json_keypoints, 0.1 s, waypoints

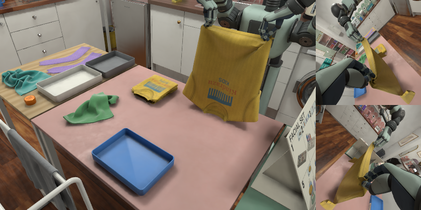R 516 -116 1211, -1 0 -100, 27 96 0, 0, tips 14 36 102, 19 49 105, 4 49 105, -10 44 103. L 515 135 1211, 0 0 -100, -26 96 0, 0, tips 9 -45 99, 18 -41 104, 2 -50 107, -10 -41 102. Base. Camera 1447 357 1534, -63 -50 -59, -62 78 0
{"right": {"points": [517.1, -116.3, 1330.9, 513.4, -125.7, 1210.9, 518.8, -106.2, 1210.9], "thumb": [14.2, 36.3, 102.2], "index": [19.0, 49.0, 105.2], "middle": [4.1, 49.1, 105.2], "ring": [-10.4, 43.6, 102.7]}, "left": {"points": [515.7, 134.9, 1330.6, 512.7, 144.7, 1210.6, 518.0, 125.4, 1210.6], "thumb": [8.9, -45.0, 99.2], "index": [18.5, -41.4, 103.9], "middle": [2.2, -49.8, 106.8], "ring": [-10.3, -40.6, 102.0]}, "base": [0.0, 0.0, 0.000]}

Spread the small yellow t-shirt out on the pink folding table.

{"right": {"points": [497.9, -115.3, 1356.5, 495.0, -125.3, 1236.5, 500.6, -106.1, 1236.4], "thumb": [17.3, 62.7, 86.8], "index": [16.5, 29.3, 95.6], "middle": [4.3, 39.2, 100.6], "ring": [-10.3, 42.9, 102.4]}, "left": {"points": [498.8, 135.2, 1356.1, 494.4, 145.2, 1236.2, 499.7, 125.9, 1236.1], "thumb": [16.7, -63.7, 86.8], "index": [15.7, -26.2, 95.6], "middle": [3.9, -36.6, 99.6], "ring": [-10.2, -42.2, 101.7]}, "base": [-0.7, -0.6, -0.001]}
